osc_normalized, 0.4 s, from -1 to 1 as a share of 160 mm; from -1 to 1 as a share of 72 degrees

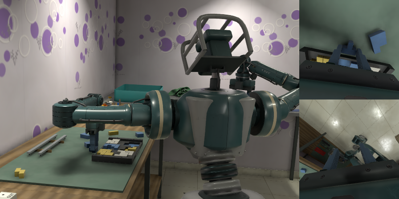R 341 -271 221, -1 0 -100, -78 -62 0, 57. L 335 427 34, 0 0 -100, 95 -31 0, 40. Base. Camera -1118 485 499, 97 -20 -17, -20 -98 3

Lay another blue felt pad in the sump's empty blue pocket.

[0.000, 0.000, 0.000, 0.000, 0.000, 0.000, -0.04, 0.004, -0.047, 0.191, -0.003, 0.003, -0.110, 0.31, 0.000, 0.000, 0.000]
